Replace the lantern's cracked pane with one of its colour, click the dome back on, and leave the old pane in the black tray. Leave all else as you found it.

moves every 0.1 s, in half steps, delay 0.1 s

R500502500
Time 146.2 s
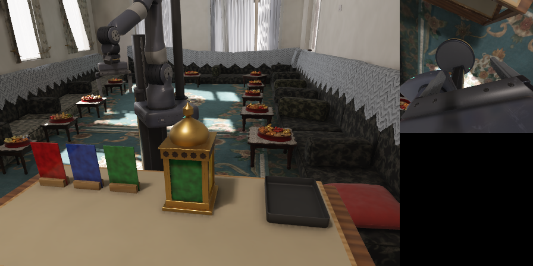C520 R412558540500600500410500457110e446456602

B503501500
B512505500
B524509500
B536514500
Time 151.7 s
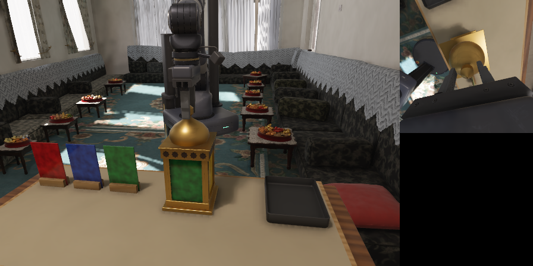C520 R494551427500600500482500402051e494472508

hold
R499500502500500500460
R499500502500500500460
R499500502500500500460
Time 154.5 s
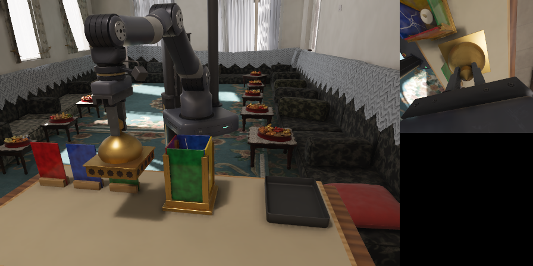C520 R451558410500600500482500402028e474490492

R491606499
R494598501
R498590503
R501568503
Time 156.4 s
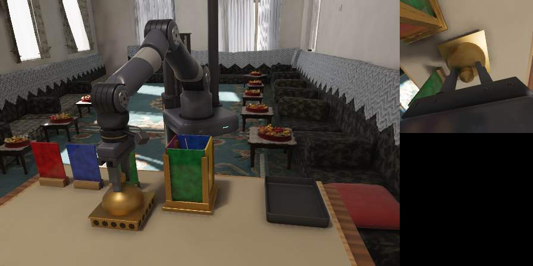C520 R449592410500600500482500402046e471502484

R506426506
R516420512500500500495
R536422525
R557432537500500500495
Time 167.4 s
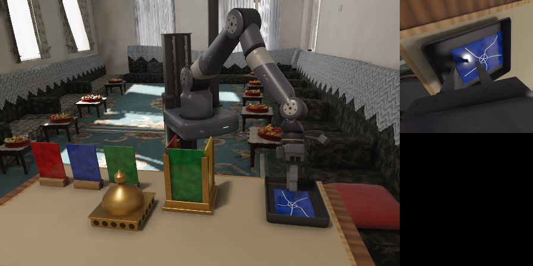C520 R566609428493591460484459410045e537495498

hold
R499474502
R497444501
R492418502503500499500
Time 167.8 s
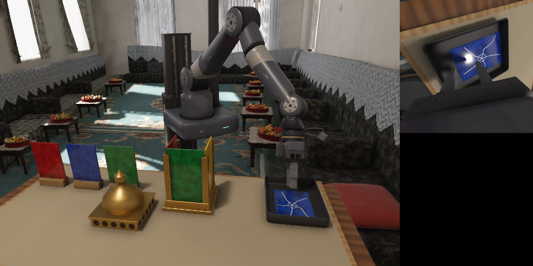C520 R566605428493591460484459410045e536494499

R482406503506500499500
R466400504508500498500
R450410508508500498497
R431418508507500500500
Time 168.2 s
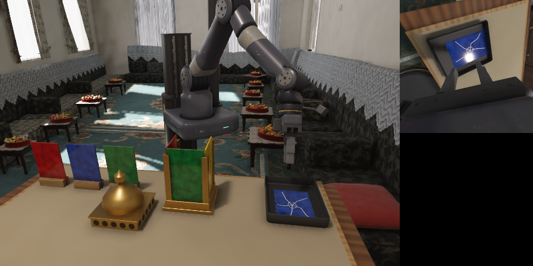C520 R561585428494593464484463408045e529483506

R418432509507502500497
R408446510507502500500
R401456513507500500500
R397464512507500500500
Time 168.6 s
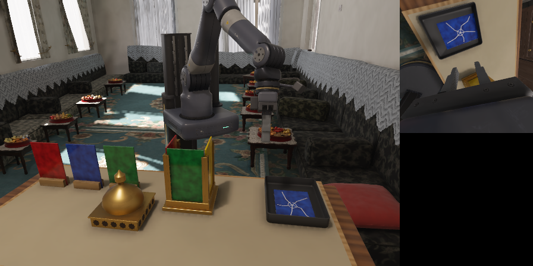C520 R543571431494595469483468407041e517473513

R393472512506500499497
R390480512508500498500
R391484514508500498500
R393488512507500500500
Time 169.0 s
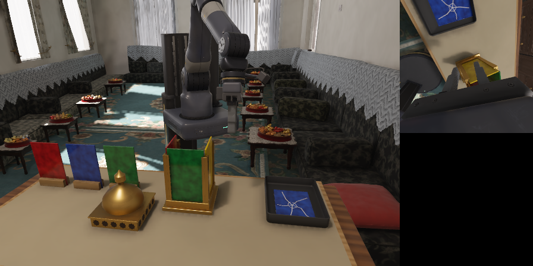C520 R520565433496597474483474405038e506467518

R393492512507502500497
R391496514507502500500
R391500514507500500500
R393502512507500500500
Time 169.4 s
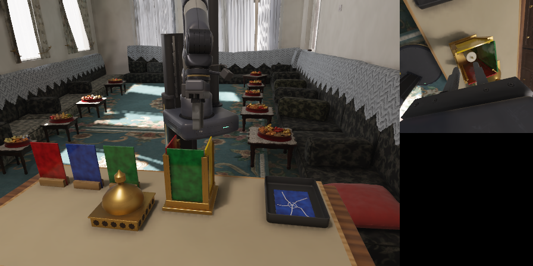C520 R496563436497598479482479404035e497465521

R391504514507500500497
R389504514507500500500
R391504514507500500500
R390504512507500500500
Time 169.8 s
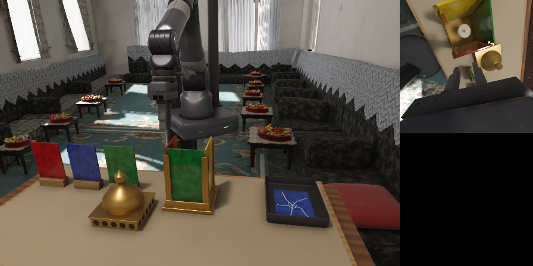C520 R476563438498599484482484403032e488466520

R394506513507500500500
R391506514507502500500
R391508514507502500500
R391508514507500500500
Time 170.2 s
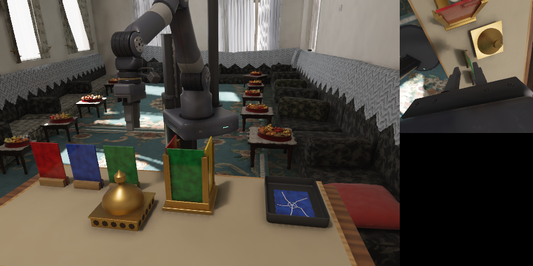C520 R449564441499600490482490402032e479468517

R391510514507500500500
R394512513507500500500
R394514513507500500500
R397518512
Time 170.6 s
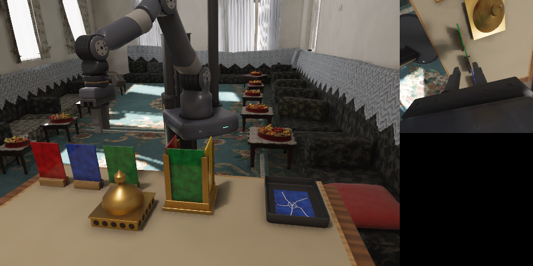C520 R426566444500600496482496402032e467474513

R407522512504500500500
R432524509504500500500
R461524506504500500500
R482516505
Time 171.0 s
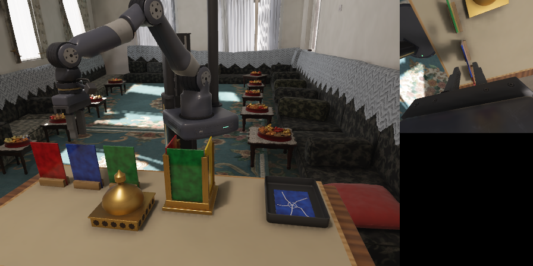C520 R408570446500600499482499402032e456482509

hold
hold
R503500499
hold
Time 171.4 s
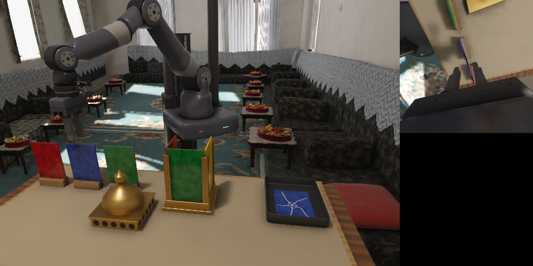C520 R407572446500600500482500402032e454484509

R502502501
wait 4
R503500502
R506502502
hold
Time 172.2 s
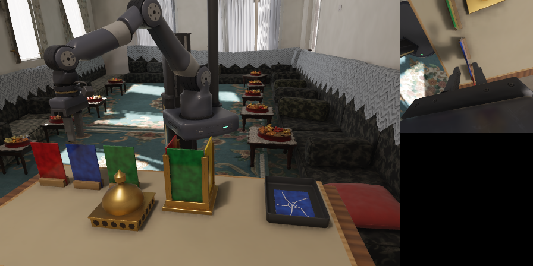C520 R407572446500600500482500402032e454484509

hold
hold
R510510495506500499492
R518524490510500499488
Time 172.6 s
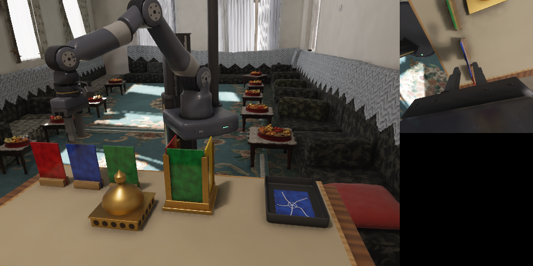C520 R408572446500600500482500402032e455483509

R516544494
R506558502503500499500
R502556504
R502548504
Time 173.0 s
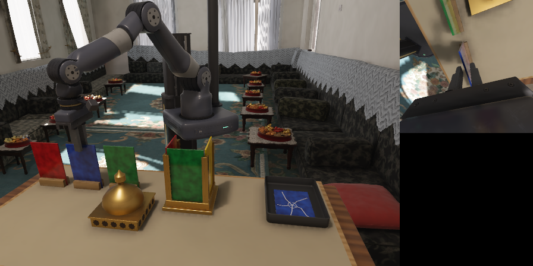C520 R410580445501600505482505402020e454488504

R501526503
R501510503
hold
R502500501500500500480
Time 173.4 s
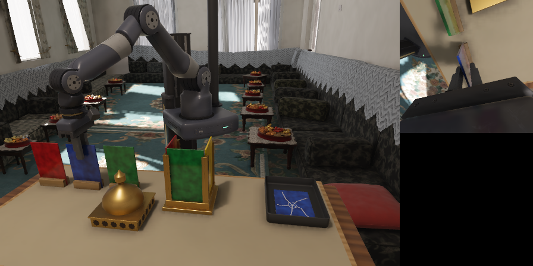C520 R410586445501600505482505402020e453490503

hold
hold
hold
hold
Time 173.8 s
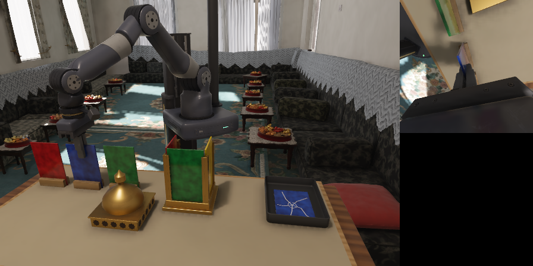C520 R410586445501600505482505402004e453490503

hold
R500476500
R500454500
R501448498
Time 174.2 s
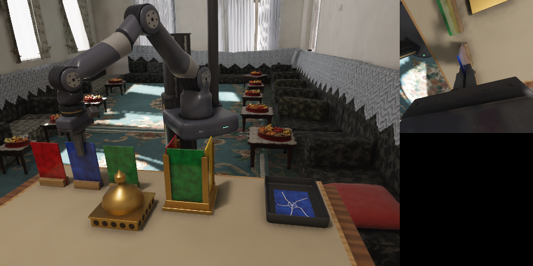C520 R410585445501600505482505402003e453489503

R501462498
R500478500
hold
hold
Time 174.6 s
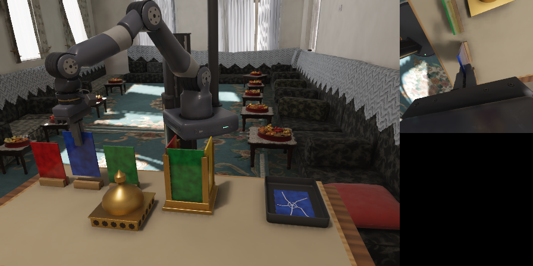C520 R410576444501600505482505402003e454487505

hold
R502476501
R502450501
R504420500497500501500
R509402501
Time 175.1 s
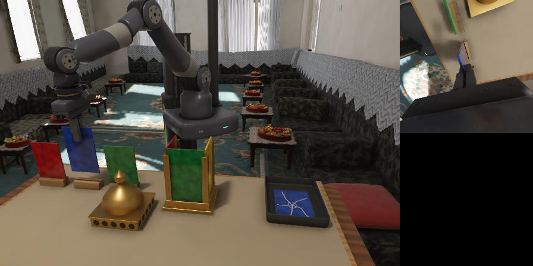C520 R410571444501600505482505402003e455485506

R513392501
R517392499
R524394499
R536394499499500502500
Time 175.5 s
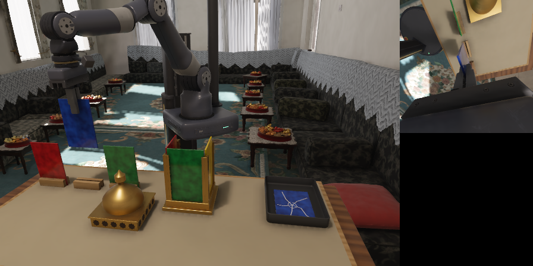C520 R412548444501600504482504402003e459479511

R553404499
R569420497498500499500
R588446497
R602474497
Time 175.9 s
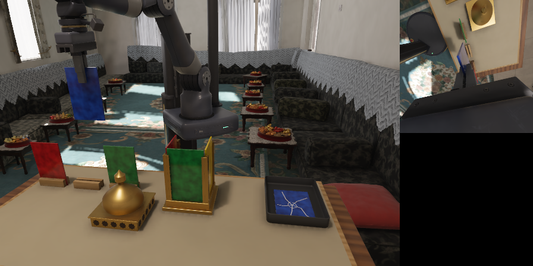C520 R423527443500600503482503402003e466474514

R610498495
R611512493497500501500
R611518493
R610518495
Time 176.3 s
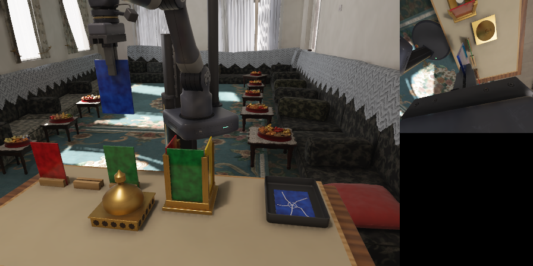C520 R446525442500600502482502402003e477468519

R610520495
R610518495
R613520494498500499500
R610522495
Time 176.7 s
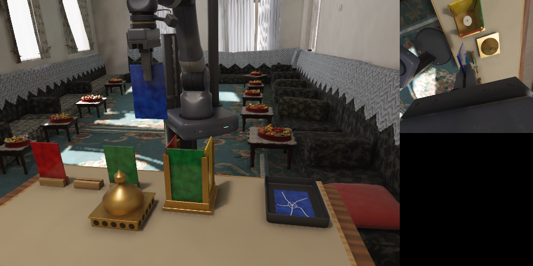C520 R470529440500600502482502402003e486465522

R600528495498500499500
R593532496
R563536498
R532534499
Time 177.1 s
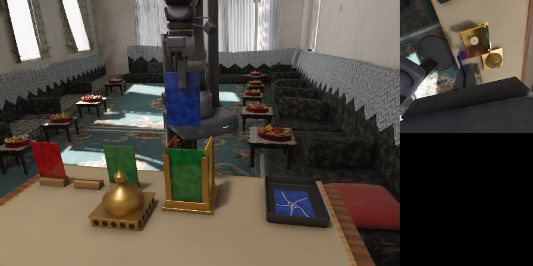C520 R493535439500600501482501402003e494465522

R511522502
R502508501
hold
hold
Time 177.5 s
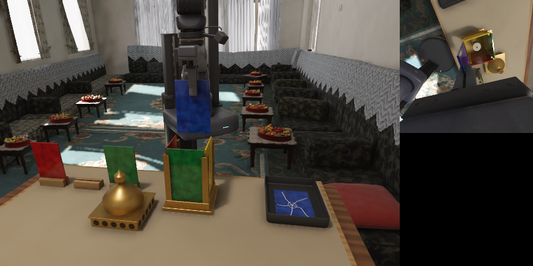C520 R497539439500600501482501402003e495465521

hold
hold
hold
R496502502
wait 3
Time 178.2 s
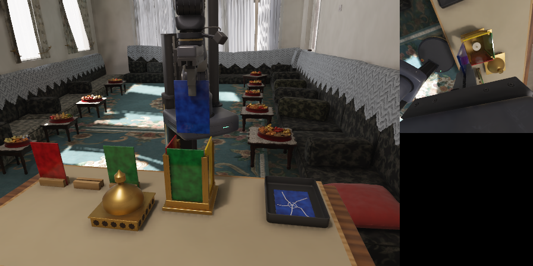C520 R496539439500600501482501402003e495465521

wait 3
R501514503
R501526503
R501530503
R500524500
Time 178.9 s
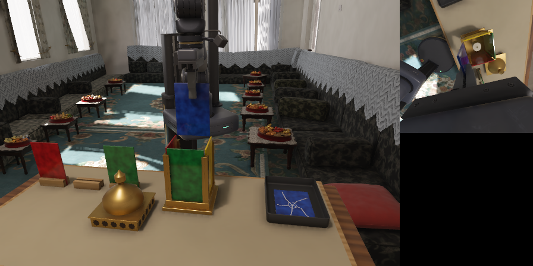C520 R497542439500600501482501402003e495465520

R499520502
R499516502
R499510502
hold
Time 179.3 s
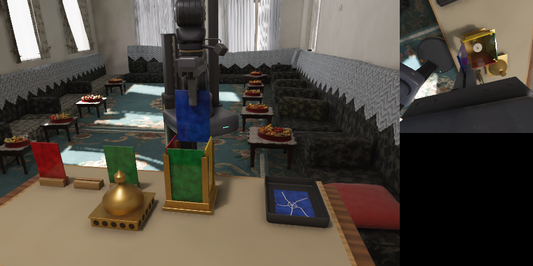C520 R497546439500600501482501402003e495466519

hold
hold
R501526503
R501554503
R500572500
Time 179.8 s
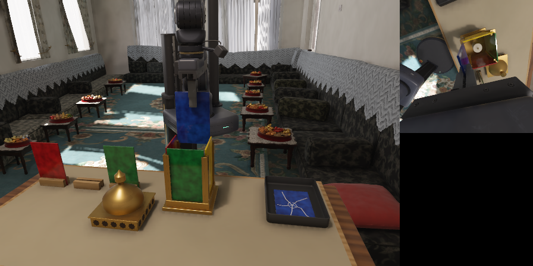C520 R497549439500600501482501402003e495466519

R499578502
R501582503
R501580503
R499570502
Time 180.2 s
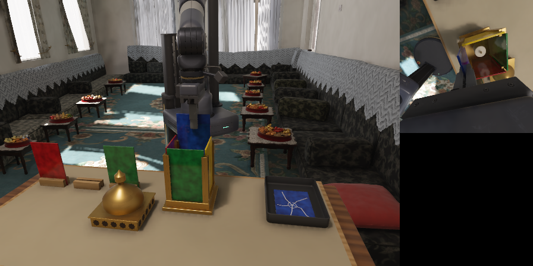C520 R497563439500600501482501402003e495469513

R499554502
R499540502
R501528503499500502500
R501514503
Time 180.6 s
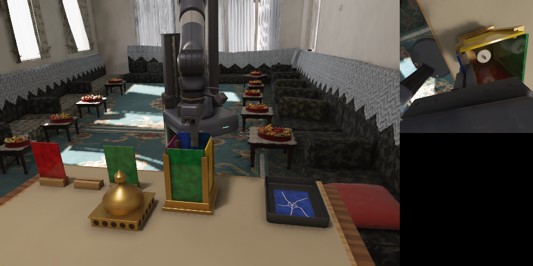C520 R497578439500600501482501402003e495472508

hold
hold
R499504502500500500517
hold
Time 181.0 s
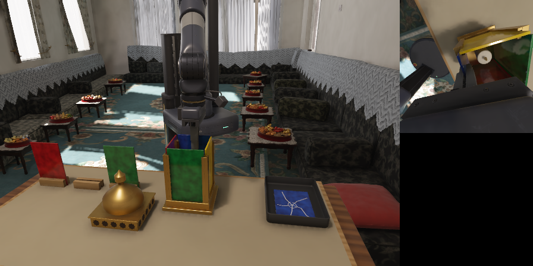C520 R497579439500600500482500402005e495473508

hold
hold
hold
hold
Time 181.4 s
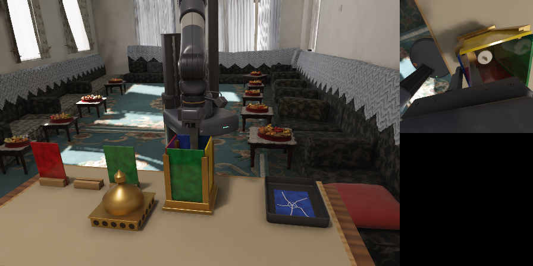C520 R497579439500600500482500402020e495473507

hold
R499476502
R499450502
R496434500
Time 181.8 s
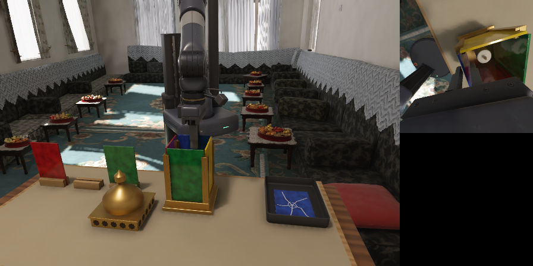C520 R497576439500600500482500402020e495472508

R487434494500500500510
R465446480
R442468465500500500520
R423492453
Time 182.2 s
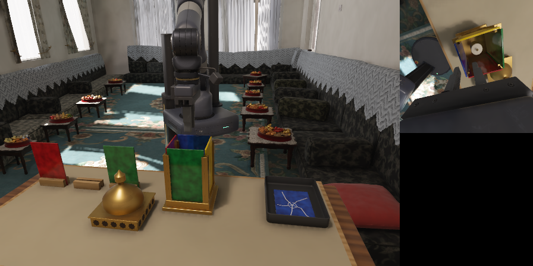C520 R492563436500600500482500402035e494469513

R413508447500500500516
R409518446
R410524447500500500509
R414528449
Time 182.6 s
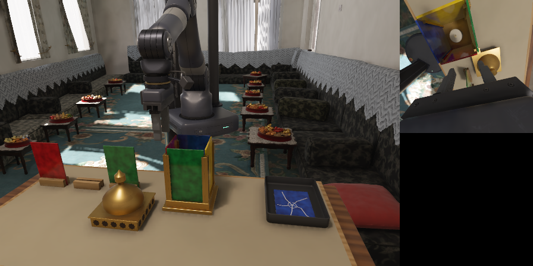C520 R473564424500600501482501402059e486476504

R414532449
R419536453
R425538457
R448536469
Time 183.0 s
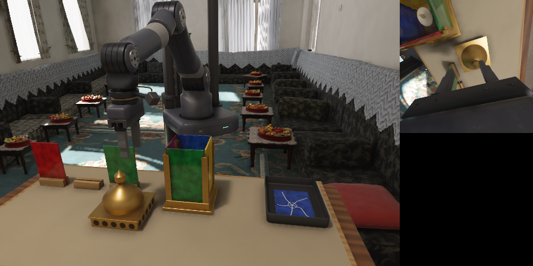C520 R455571413500600501482501402060e476489492

R470532483
R490518494
R496506500
hold
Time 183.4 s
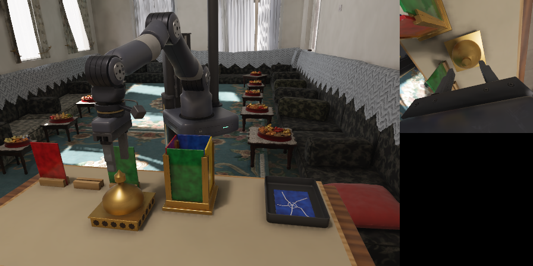C520 R449576410500600501482501402060e472497487

hold
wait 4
R503500502
hold
hold
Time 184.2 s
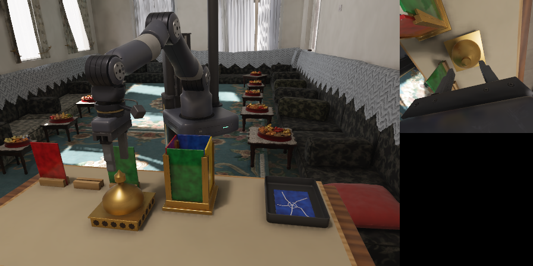C520 R449576410500600500482500402060e472497487

hold
R501522503498500499490
R501542503
R502552504
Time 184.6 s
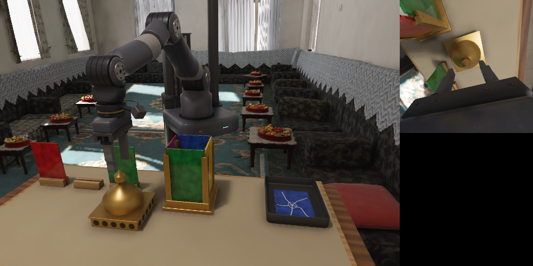C520 R449577409500600500482500402060e472497487

R501550503
R501546503
R501534503500498500500
R502520501
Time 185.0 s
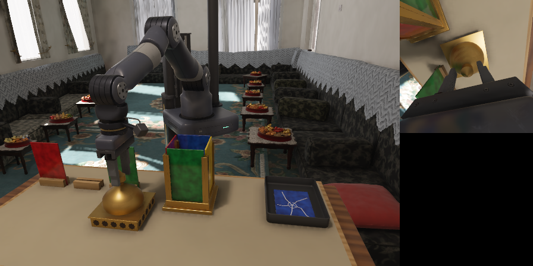C520 R449588410500600500482500402050e471500485

R502508501500500500500
hold
R499500502500500500460
R499500502500500500460
